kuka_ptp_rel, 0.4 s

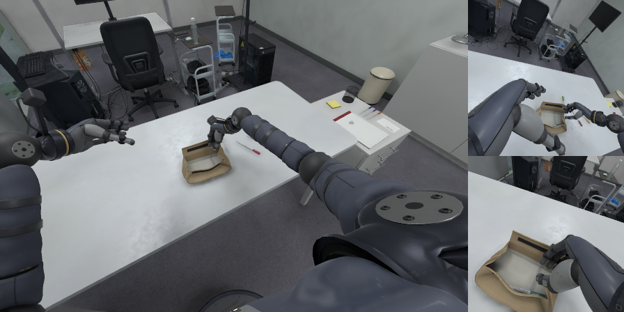R joints 41 29 -35 59 55 -52 17, 673 -247 116, -7 39 -92, 99 -5 -10, 16, tips 15 31 125, 22 63 126, 3 62 125, -13 63 122, -28 65 109. L joints 39 13 -19 95 52 -73 60, 615 20 365, -8 -87 -48, -97 -4 24, 96, tips 15 12 123, 21 -106 124, 4 -106 125, -13 -107 122, -28 -104 102. Torso joints 790. Camera 117 -38 747, 56 -32 -76, -49 -87 0

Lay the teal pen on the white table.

R: PTP_REL {A1 7.77, A2 -8.50, A3 -6.80, A4 -14.36, A5 -4.03, A6 -7.34, A7 -3.88}
L: PTP_REL {A1 -0.02, A2 -0.01, A3 -0.03, A4 0.12, A5 -0.06, A6 -0.04, A7 0.08}
